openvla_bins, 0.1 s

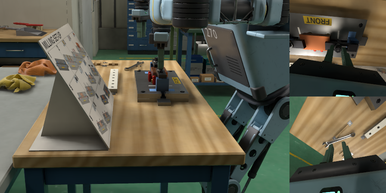R -16 -302 1678, -2 96 29, -48 24 -84, 27. L 59 -118 1265, -1 96 29, -9 29 -95, 25. Base. Camera 375, 2 -95 -30

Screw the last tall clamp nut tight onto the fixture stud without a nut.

128 128 128 128 128 128 63 128 128 128 129 84 115 58 128 128 128
